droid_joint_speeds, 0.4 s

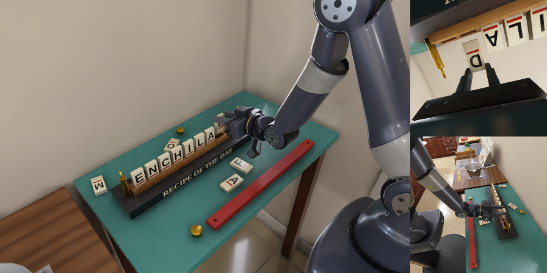R joints 1 42 118 0 -56 1, 583 -9 131, 97 -2 -25, 2 100 1, 33. Torso joints 519. Camera 83 506 626, 59 -52 -62, -68 -73 -3

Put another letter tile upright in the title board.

[0.01, 0.08, -0.02, -0.03, -0.04, 0.06, 0.80, 0.000]
